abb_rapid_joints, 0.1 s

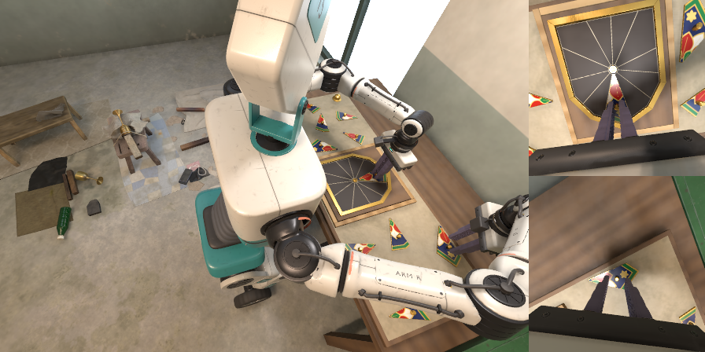R joints 106 36 -116 64 -71 81 -120, 583 -302 64, 0 0 -100, -59 -81 0, 36. L joints 89 9 -87 76 89 -92 -114, 493 -2 52, 0 0 -100, 2 100 0, 11. Torso joints 277. Base. Camera -64 -324 795, 18 49 -85, 96 -29 3
T_ROB_R: MoveAbsJ [105.7,35.6,-116.3,64.5,-71.0,80.7,-119.7], vmax, fine, tool0;
T_ROB_R: g_MoveTo 36.2;
T_ROB_L: MoveAbsJ [89.4,8.6,-87.5,76.1,88.9,-92.2,-113.7], vmax, fine, tool0;
T_ROB_L: g_MoveTo 11.4;
Set_torso [277.5];
Set_base [0.0,0.0,0.0];

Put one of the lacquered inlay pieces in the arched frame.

T_ROB_L: MoveAbsJ [89.2,8.3,-87.5,75.3,88.8,-92.1,-114.2], vmax, fine, tool0;
T_ROB_L: g_MoveTo 26.4;
